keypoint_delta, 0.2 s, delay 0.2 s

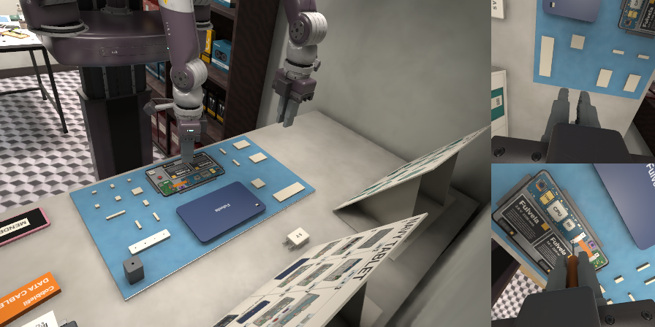R -89 480 639, 0 100 0, 26 0 -96, 16. L 155 362 683, 0 100 0, -64 0 77, 14. Base. Camera 578, 9 60 79, 99 -14 0

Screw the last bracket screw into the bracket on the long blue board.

R499500502481500474517500524 L500500500 B500500500
